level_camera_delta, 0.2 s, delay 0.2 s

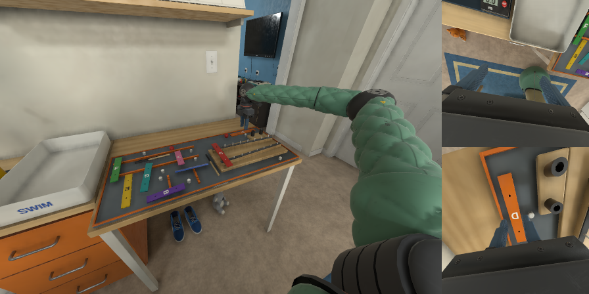R 144 407 836, 0 100 0, 43 0 -90, 33. L -657 155 202, 0 100 0, 92 0 40, 110. Base. Head -24 34. Camera 1226, 0 56 83, 100 0 0

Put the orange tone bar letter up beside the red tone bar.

R500518500500500500500 L500500500500500500500 B500500500
